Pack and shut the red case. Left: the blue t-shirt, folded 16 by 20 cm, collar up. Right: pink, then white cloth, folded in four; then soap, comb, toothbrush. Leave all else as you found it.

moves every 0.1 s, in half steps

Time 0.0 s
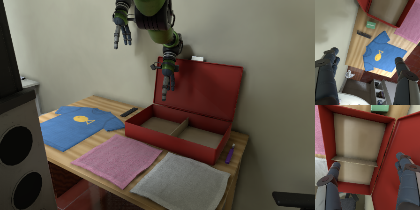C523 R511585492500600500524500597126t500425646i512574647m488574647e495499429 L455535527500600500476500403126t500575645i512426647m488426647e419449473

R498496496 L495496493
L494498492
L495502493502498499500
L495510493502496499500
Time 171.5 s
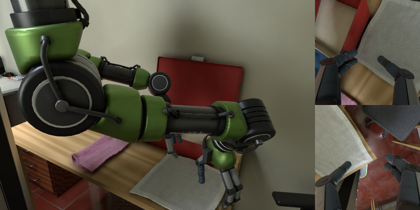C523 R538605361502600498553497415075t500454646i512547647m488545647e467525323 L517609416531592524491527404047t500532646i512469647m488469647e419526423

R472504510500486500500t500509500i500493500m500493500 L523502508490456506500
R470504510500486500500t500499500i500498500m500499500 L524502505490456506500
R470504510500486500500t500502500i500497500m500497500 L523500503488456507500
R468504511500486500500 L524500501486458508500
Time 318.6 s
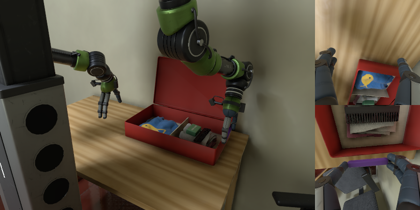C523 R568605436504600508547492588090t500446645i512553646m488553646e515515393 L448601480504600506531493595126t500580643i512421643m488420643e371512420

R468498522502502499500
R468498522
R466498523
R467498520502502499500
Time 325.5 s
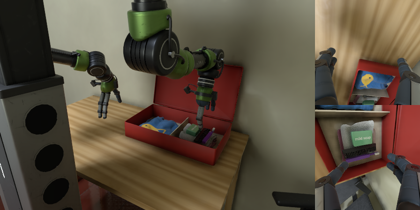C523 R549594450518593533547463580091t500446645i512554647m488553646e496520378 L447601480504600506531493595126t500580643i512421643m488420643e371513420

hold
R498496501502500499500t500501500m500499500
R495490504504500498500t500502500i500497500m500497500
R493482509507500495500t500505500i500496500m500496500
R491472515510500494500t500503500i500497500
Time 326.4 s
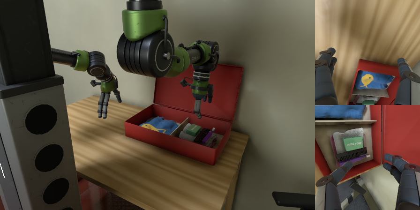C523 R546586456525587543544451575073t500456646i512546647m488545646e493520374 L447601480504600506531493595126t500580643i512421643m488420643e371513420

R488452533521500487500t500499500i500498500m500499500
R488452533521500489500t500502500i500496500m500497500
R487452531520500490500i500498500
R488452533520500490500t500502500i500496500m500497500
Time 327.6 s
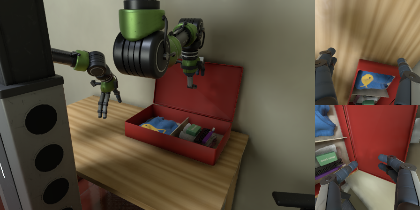C523 R541562474537569562535428560048t500468645i512533646m488533646e491520371 L447601480504600506531493595126t500580643i512421643m488420643e371513420

R489446541509498496500t500502500i500498500m500498500
R491448541510500494500t500502500i500497500m500497500
R492452542510500494500t500505499i500496500m500497500
R493454542510500494500t500502500i500497500
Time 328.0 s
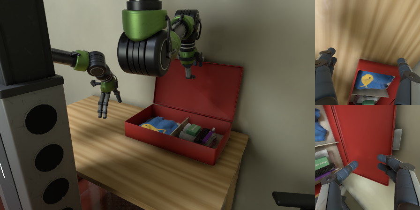C523 R539554481539564566533424556043t500470645i512530647m488530646e493520375 L447601480504600506531493595126t500580643i512421643m488420643e371513420

R496458543509500496500t500505500i500497500m500497500
R497462545509500496500t500511498i500492499m500491499
R500466548507500497500t500501500i500498500m500499500
R505468548505500496500t500506499i500493499m500494499
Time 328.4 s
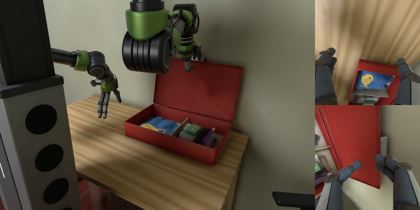C523 R539548489540561569531420552032t500476644i512525646m488526646e494520380 L447601480504600506531493595126t500580643i512421643m488420643e371513420

R508472551t500496502i500500501m500500501
R511474554t500498501i500501500m500501500
R513478553502500499500t500498501i500501501m500500501
R514480548
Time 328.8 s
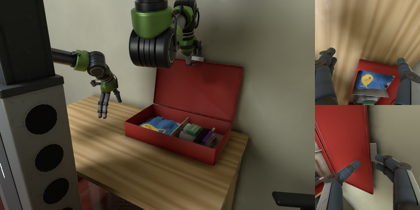C523 R541544498541560569530420551034t500474645i512525647m488525646e497519388 L447601480504600506531493595126t500580643i512421643m488420643e371513420

R511486537502500499500i500499500
R507490523m500499500
R505494511
hold
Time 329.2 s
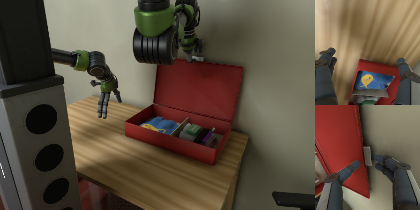C523 R542543502541559570530419551033t500475645i512524647m488525647e499518393 L447601480504600506531493595126t500580643i512421643m488420643e371512420

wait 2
R500500500
R502500504
R504502509
R505504513
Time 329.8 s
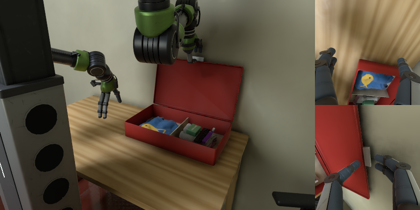C523 R543543503541559570530419551033t500475645i512524647m488525647e499518394 L447601480504600506531493595126t500580643i512421643m488420643e371512420

R506508515
R505510513
R504514509
R502516504
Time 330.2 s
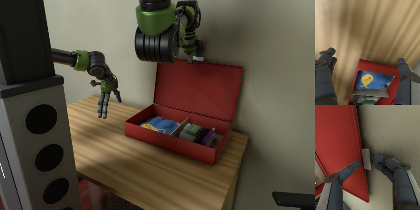C523 R544545506541559570530419551033t500475645i512524647m488525647e500517396 L447601480504600506531493595126t500580643i512421643m488420643e371512420

R500518500
R499518498
R498514496
R498510496
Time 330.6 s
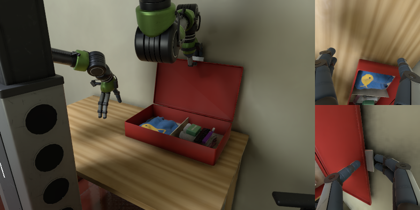C523 R544548506541559570530419551033t500475645i512524647m488525647e500517396 L447601480504600506531493595126t500580643i512421643m488420643e371512420

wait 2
R499502498m500499500
Ri500499500
hold
Ri500498500m500498500
R498500496
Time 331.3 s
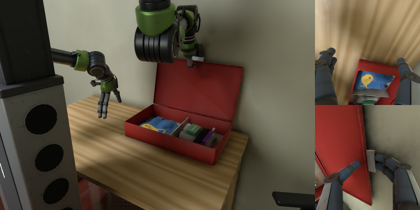C523 R544548506541559570530419551033t500475645i512525647m488525647e499517395 L447601480504600506531493595126t500580643i512421643m488420643e371513420

R498502494
R494502492502500499500m500497499
R493500488i500497500
R490500482504500498500
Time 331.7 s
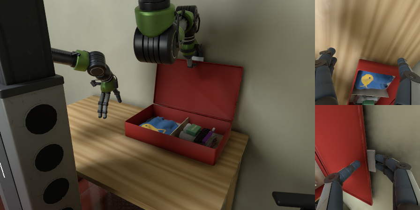C523 R543548505541558570529418550034t500475645i512526647m488526647e499517394 L447601480504600506531493595126t500580643i512421643m488420643e371513420

R488498477504500498500m500496499
R485498474504500498500i500496499
R484498472505500496500m500495499
R483498470505500496500i500495499
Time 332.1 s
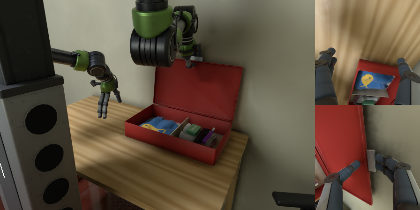C523 R541548501542555572528417548033t500475645i512525647m488525647e497518390 L447601480504600506531493595126t500580643i512421643m488420643e371512420

R480500467505500496500m500495499
R479500465506500498500i500495499m500495499
R478500464506500498500m500495499
R479502465507498497500
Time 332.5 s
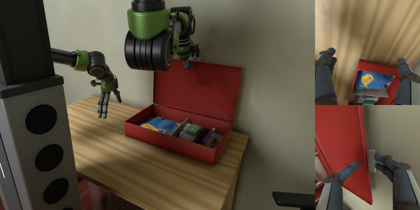C523 R538547496543552574527415545033t500475645i512525647m488525647e495520383 L447601480504600506531493595126t500580643i512421643m488420643e371513420

R479502465
R479504465505500496500i500495499m500495499
R480504467505500496500
R481506469505500496500m500495499
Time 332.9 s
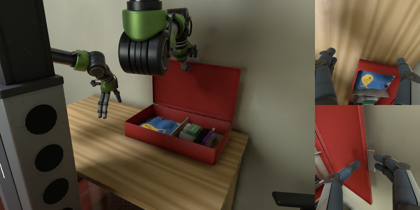C523 R535547491544549576524413542032t500475645i512524647m488524647e493520376 L447601480504600506531493595126t500580643i512421643m488420643e371513420

R482506473506500498500
R486506476i500496498
R487506479504500498500
R489506483
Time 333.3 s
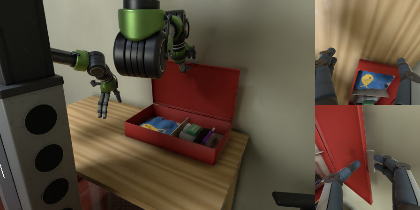C523 R533548488545546577523411539031t500475645i512523646m488523646e491520370 L447601480504600506531493595126t500580643i512421643m488420643e371513420

R490506487
Ri500497500
R497504497500500500500
hold
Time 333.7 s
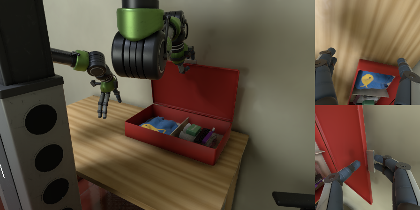C523 R532548486545545577523411539032t500475645i512524646m488523646e491520368 L447601480504600506531493595126t500580643i512421643m488420643e371513420

Rm500496499
Ri500497500
Rm500497499
hold
R499498498m500497500
R499490498
R498482496
R497476497i500498500
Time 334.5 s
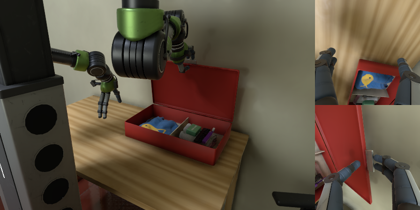C523 R532547486545545577523411539030t500475645i512522646m488522646e491520368 L447601480504600506531493595126t500580643i512421643m488420643e371513420

R497476497i500501500m500501500
R497478497i500502500m500503500
Ri500503500
hold
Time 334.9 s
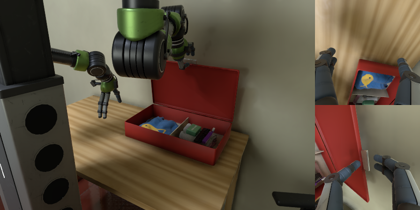C523 R532544486545546577523411539031t500475645i512523646m488523646e491520368 L447601480504600506531493595126t500580643i512421643m488420643e371513420

hold
hold
hold
R502498499498500501500
R502498499493500505500
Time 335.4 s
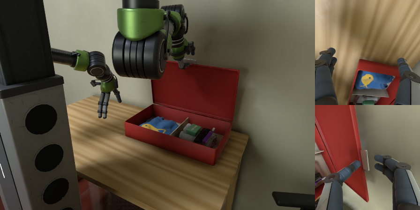C523 R532543486545546577523411539032t500475645i512524646m488524646e491520368 L447601480504600506531493595126t500580643i512421643m488420643e371513420

R503498501490500506500
R501498502484500509500
R502498504482500510500t500499500i500501500m500501500
R502500504481500512500
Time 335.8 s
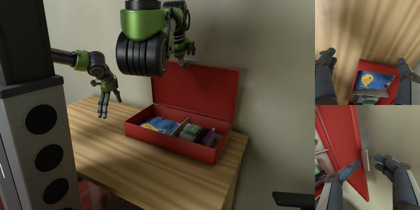C523 R532543486542554573527416547033t500474645i512524646m488524646e492520373 L447601480504600506531493595126t500580643i512421643m488420643e371513420

R504500505481500512500
R504502505481500512500
R502504506482500510500m500501500
R503508507482500510500
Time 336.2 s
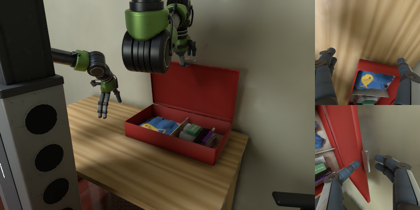C523 R533544487539564566532423555034t500474645i512525646m488525646e494520380 L447601480504600506531493595126t500580643i512421643m488420643e371513420

R504514505482500510500
R504516505486500508500
R503518501488500507500
R499518498492500506500
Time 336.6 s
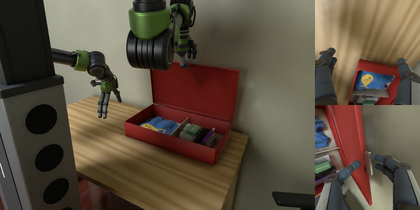C523 R534547488536570562535429561034t500474645i512525646m488525646e496519385 L447601480504600506531493595126t500580643i512421643m488420643e371513420

R498516494493500505500
R495512493
R494510490
R491506484t500504499i500497499m500497499
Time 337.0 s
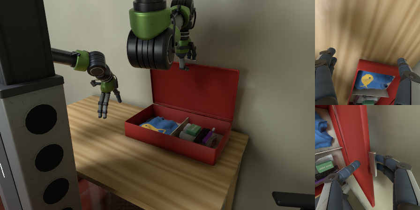C523 R533550487534573559537431563034t500474645i512525646m488525646e496519386 L447601480504600506531493595126t500580643i512421643m488420643e371513420

R486504478t500501500i500499500m500498500
R485502474t500503500i500498500m500498500
R484504472t500500501i500500501
R485502474
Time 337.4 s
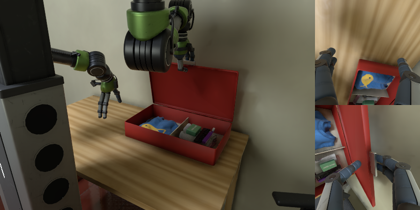C523 R531550484534573559537431563030t500476646i512524647m488523646e495520382 L447601480504600506531493595126t500580643i512421643m488420643e371513420

R485504474t500499500
R485504474
R485504474i500499500
R484506472
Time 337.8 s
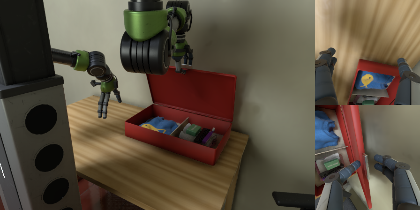C523 R528551480534573559537431563031t500475645i512523647m488523646e493520378 L447601480504600506531493595126t500580643i512421643m488420643e371513420

R483506470t500501500
R483508468
R479510465
R479512465
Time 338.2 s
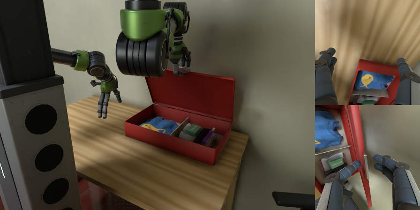C523 R526553475534573559537431563030t500476646i512523647m488523646e492520372 L447601480504600506531493595126t500580643i512421643m488420643e371513420

R478514464
R481514465
R481516465
R479516465
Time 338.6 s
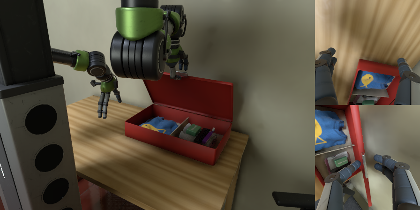C523 R523555469534573559537431563031t500475646i512523647m488523646e490520366 L447601480504600506531493595126t500580643i512421643m488420643e371513420

R479518465
R480518467
R482518466
R482520466t500501500
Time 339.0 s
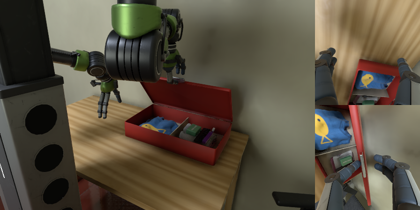C523 R519558464534573559537431563030t500475646i512523647m488523646e489519359 L447601480504600506531493595126t500580643i512421643m488420643e371513420

R481520469
R481522469
R481522471
R483524470
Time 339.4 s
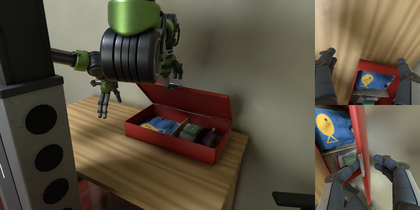C523 R516562459534573559537431563031t500475646i512523647m488523646e488518353 L447601480504600506531493595126t500580643i512421643m488420643e371513420

R483526470t500502499
R483526470
R484526472
R484526472
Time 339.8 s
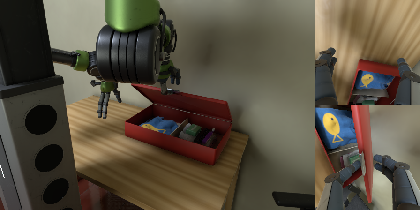C523 R514566455534573559537431563030t500476645i512523647m488523646e488517348 L447601480504600506531493595126t500580643i512421643m488420643e371513420

R485526474
R486524476
R488520481
R492516486
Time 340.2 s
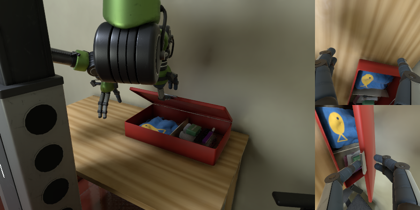C523 R512570451534573559537431563030t500476645i512523647m488523646e488516344 L447601480504600506531493595126t500580643i512421643m488420643e371513420

R494510490
Rt500500501
hold
hold
R500500500t500501500
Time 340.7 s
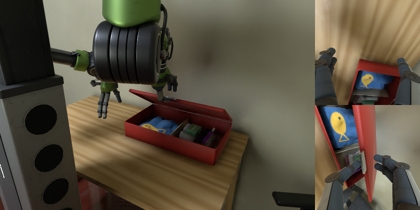C523 R511571450534573559537431563031t500475646i512523647m488523646e488515342 L447601480504600506531493595126t500580643i512421643m488420643e371513420

hold
Rt500502499
hold
hold
hold
R501500502
hold
hold
Rt500501499
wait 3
R500502500
R499506498t500502500
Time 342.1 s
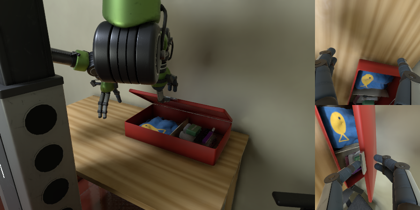C523 R511571450534573559537431563030t500476645i512523647m488523646e488515343 L447601480504600506531493595126t500580643i512421643m488420643e371513420

R499510498
R499516498
R499522498
R498526494
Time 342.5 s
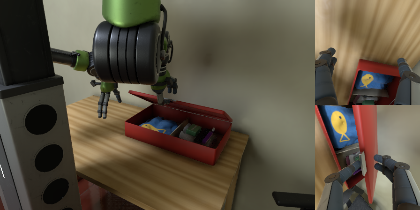C523 R511574450534573559537431563030t500476645i512523647m488523646e488515343 L447601480504600506531493595126t500580643i512421643m488420643e371513420

R495530493t500501500
R494534490
R493536488
R492536486
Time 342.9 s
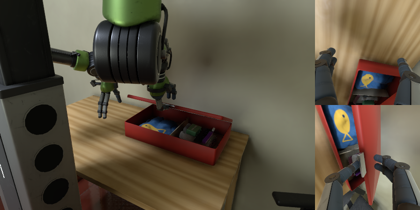C523 R510580448534573559537431563030t500476645i512523647m488523646e488515342 L447601480504600506531493595126t500580643i512421643m488420643e371513420

R492538486t500501500
R493538488
R493538488
R493538488t500501500
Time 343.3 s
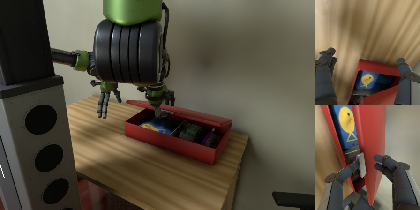C523 R509586446534573559537431563030t500476645i512523647m488523646e489515341 L447601480504600506531493595126t500580643i512421643m488420643e371513420

R493538488
R494538490
R494538492
R494538492
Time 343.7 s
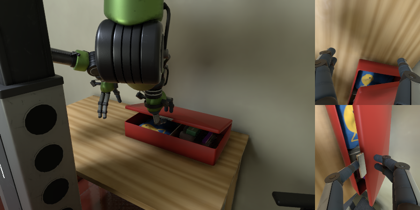C523 R508592445534573559537431563030t500476646i512523647m488523646e489515340 L447601480504600506531493595126t500580643i512421643m488420643e371513420

R495538493
R497536493
R497536493
R498534494
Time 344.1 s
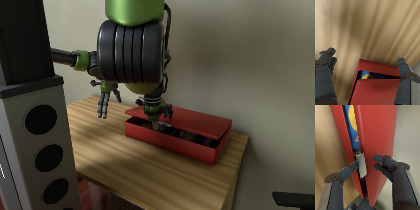C523 R508598444534573559537431563030t500476646i512523647m488523646e490515341 L447601480504600506531493595126t500580643i512421643m488420643e371513420

R497532497
R497530497
R499528498t500502500
R499528498
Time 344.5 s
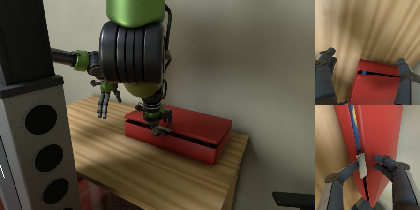C523 R507603443534573559537431563030t500476646i512523647m488523646e490515342 L447601480504600506531493595126t500580643i512421643m488420643e371513420

R500526500
R500522500
R499520498t500499500
R499514498
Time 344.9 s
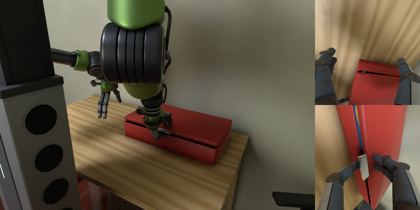C523 R507607443534573560537431563029t500477646i512523647m488523646e490516344 L447601480504600506531493595126t500580643i512421643m488420643e371513420

R499510498
hold
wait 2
R500504500m500498500
Ri500498499
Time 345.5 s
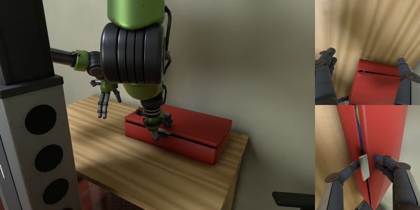C523 R507608443535572560537431562031t500476646i512524647m488524646e490516344 L447601480504600506531493595126t500580643i512421643m488420643e371512420

R500508500
R500510500i500497499
R500512500m500497501
R500514500
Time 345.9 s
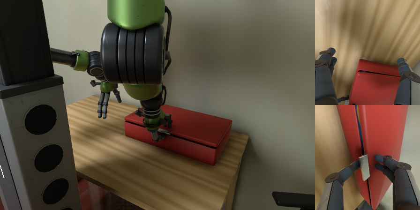C523 R507608443535572560537431562032t500476646i512525646m488525647e490516345 L447600480504600506531493595126t500580643i512421643m488420643e371512420

R500516500i500496500
R500518500m500495500
R500518500i500495500
R501518502i500494500m500493499
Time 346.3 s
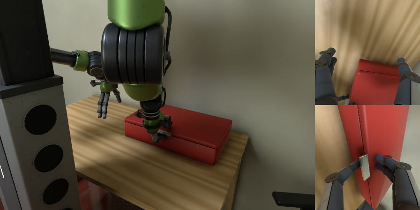C523 R507609443535572560536430562033t500476646i512525647m488526648e490516345 L447600480504600506531493595126t500580643i512421643m488420643e371512420

R501518502
R501516502i500493499m500492498
R501518502
Rm500491498
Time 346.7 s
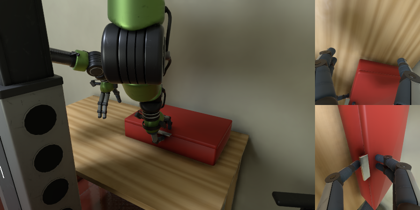C523 R507610443535571561536430561033t500476646i512526647m488526647e490516345 L447600480504600506531493595126t500580643i512421643m488420643e371512420

Ri500492499m500490498
Ri500491499
Ri500490499m500489498
Rm500488498
R501516502493498503500i500489499
Rm500487497
Ri500488499m500486497
Ri500488498
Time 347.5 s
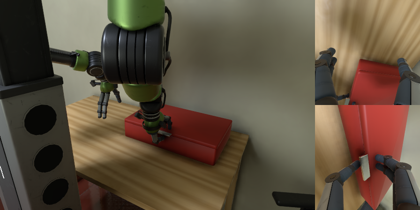C523 R507610443535571561536429561033t500476646i512525647m488526647e490516345 L447600480504600506531493595126t500580643i512421643m488420643e371512420

R501516502i500487498m500485496
hold
R501512502i500487498m500485496
R500510500i500487498m500484496
R500506500i500487498
R500502500i500487498
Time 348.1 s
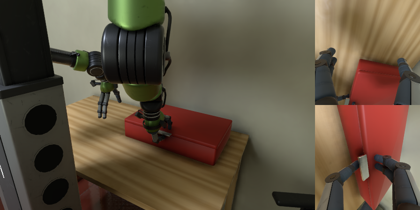C523 R507610443535571561536430561030t500476646i512523647m488524647e490516345 L447600480504600506531493595126t500580643i512421643m488420643e371513420

R499500498
R498496496m500487496
R498496496
R498494494i500492498m500491497
